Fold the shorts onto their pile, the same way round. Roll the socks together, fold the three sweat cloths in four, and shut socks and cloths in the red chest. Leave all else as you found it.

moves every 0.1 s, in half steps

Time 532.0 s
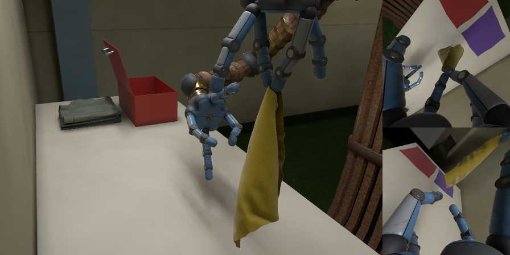C522 R523583441527526407405492470030t500475679i646500657m500525679r357500660e566563591 L539530390500600500548500412000t500511683i615500677m498494681r384500677e619457324

hold
hold
L504498502
L502498503
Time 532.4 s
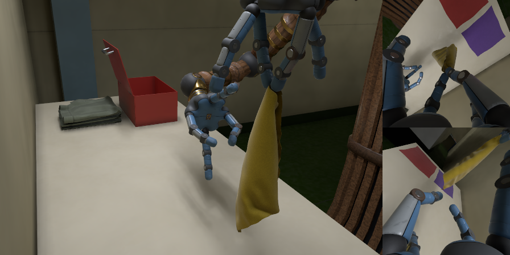C522 R523583441527526407405492470030t500475679i646500657m500525679r357500660e566563591 L539530390500600499547500412000t500511683i615500677m498494681r384500677e619457324

R501500502
hold
hold
hold
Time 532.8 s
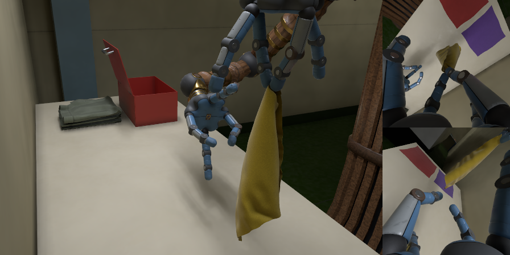C522 R523584441527526407405492470030t500475679i646500657m500525679r357500660e566563591 L538530391500600499548500412000t500511682i615500677m497494681r384500677e618457324

hold
hold
R503498500
hold
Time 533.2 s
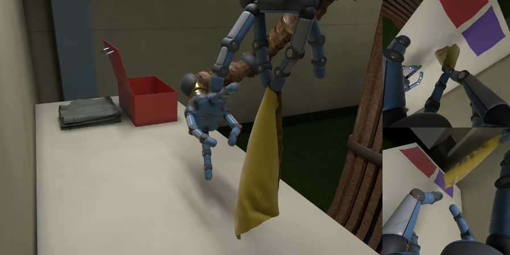C522 R523584441527526407405492470030t500475679i646500657m500525679r357500660e566563591 L538530391500600499548500412000t500511682i615500677m497494681r384500677e619457324

hold
hold
hold
hold
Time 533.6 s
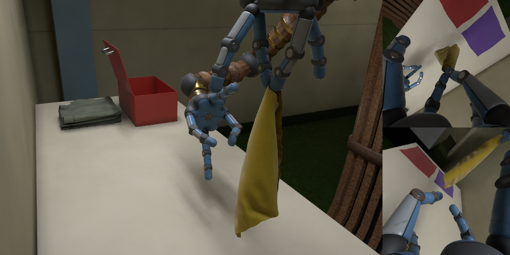C522 R523584441527526407405492470030t500475679i646500657m500525679r357500660e566563591 L538530391500600499548500412000t500511682i615500677m497494681r384500677e619457324

hold
hold
hold
hold
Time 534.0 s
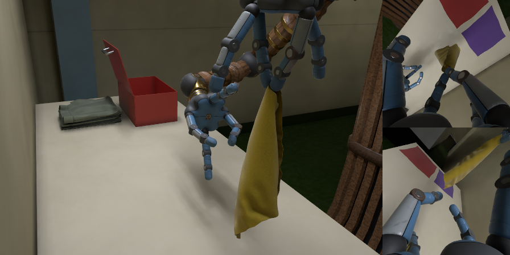C522 R523584441527526407405492470030t500475679i646500657m500525679r357500660e566563591 L538530391500600499548500412000t500511682i615500677m497494681r384500677e619457324

hold
hold
hold
hold
